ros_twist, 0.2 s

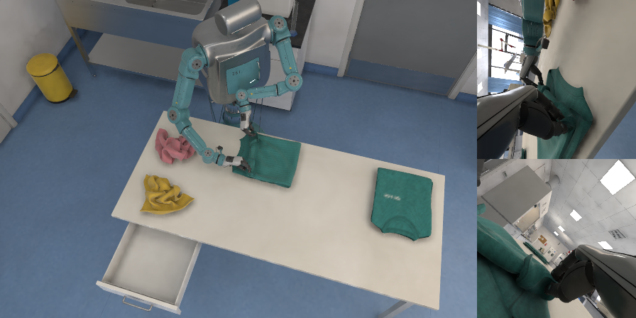R 549 -201 870, 50 50 -71, 50 50 71, 3, tips 16 33 125, 22 51 126, 6 51 127. L 357 -69 870, 38 37 -85, -70 71 0, 0, tips 16 -37 125, 22 -52 126, 3 -52 126. Base. Camera 1466 -685 2678, -47 22 -85, 47 88 -3

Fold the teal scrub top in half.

right_twist: {linear: {x: 0.000, y: 0.000, z: 0.000}, angular: {x: 0.00, y: 0.00, z: 0.00}}
right_gripper: {position: 0.000}
right_thumb: {thumb_x: -0.016, thumb_y: -0.174, thumb_z: 0.079}
right_index: {index_x: 0.015, index_y: 0.168, index_z: 0.068}
right_middle: {middle_x: -0.005, middle_y: 0.134, middle_z: 0.039}
left_twist: {linear: {x: 0.000, y: 0.000, z: 0.000}, angular: {x: 0.00, y: 0.00, z: 0.00}}
left_gripper: {position: 0.000}
left_thumb: {thumb_x: -0.021, thumb_y: 0.187, thumb_z: 0.084}
left_index: {index_x: 0.011, index_y: -0.165, index_z: 0.062}
left_middle: {middle_x: -0.003, middle_y: -0.121, middle_z: 0.031}
cmd_vel: {linear: {x: 0.000, y: 0.000}, angular: {z: 0.00}}
